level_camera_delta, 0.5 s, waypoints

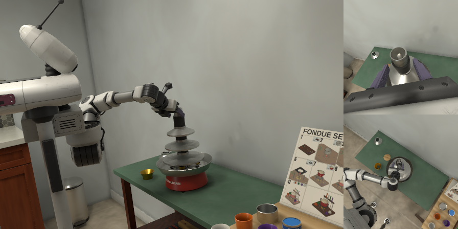R -17 301 1558, 42 59 69, 86 0 -52, 64. Base. Camera 652, -2 19 98, 99 11 0

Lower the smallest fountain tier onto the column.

R427467526500500500506 B500500500
